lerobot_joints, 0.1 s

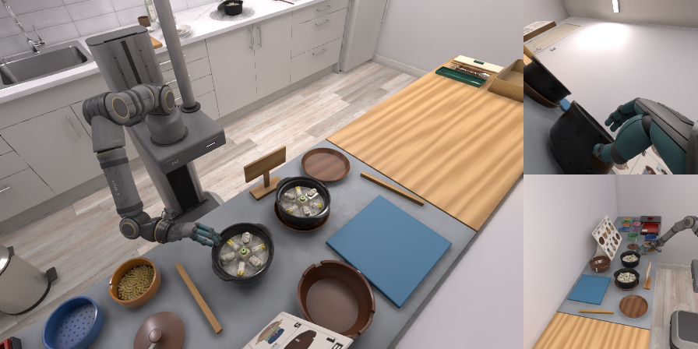R joints 49 59 18 87 -90 -68 35, 582 -114 81, 59 49 -64, 52 38 77, 32, tips 13 17 104, 18 61 105, 3 62 105. Torso joints 569. Base. Camera 971 -215 727, -56 40 -72, 62 78 -5
{"j1.pos": 48.7, "j2.pos": 59.1, "j3.pos": 17.8, "j4.pos": 87.2, "j5.pos": -90.2, "j6.pos": -68.3, "j7.pos": 35.4, "grip.pos": 40, "thumb_x.pos": 12.6, "thumb_y.pos": 16.9, "thumb_z.pos": 104.2, "index_x.pos": 17.7, "index_y.pos": 61.4, "index_z.pos": 105.1, "middle_x.pos": 3.4, "middle_y.pos": 61.8, "middle_z.pos": 105.2, "t1.pos": 568.5, "forward.pos": 0.0, "left.pos": 0.0, "turn_left.pos": 0.0}

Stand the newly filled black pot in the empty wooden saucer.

{"j1.pos": 47.6, "j2.pos": 63.1, "j3.pos": 17.4, "j4.pos": 84.8, "j5.pos": -89.8, "j6.pos": -68.1, "j7.pos": 33.6, "grip.pos": 40, "thumb_x.pos": 12.7, "thumb_y.pos": 16.6, "thumb_z.pos": 104.2, "index_x.pos": 17.7, "index_y.pos": 61.4, "index_z.pos": 105.1, "middle_x.pos": 3.4, "middle_y.pos": 61.3, "middle_z.pos": 105.0, "t1.pos": 568.5, "forward.pos": 0.0, "left.pos": 0.0, "turn_left.pos": 0.0}
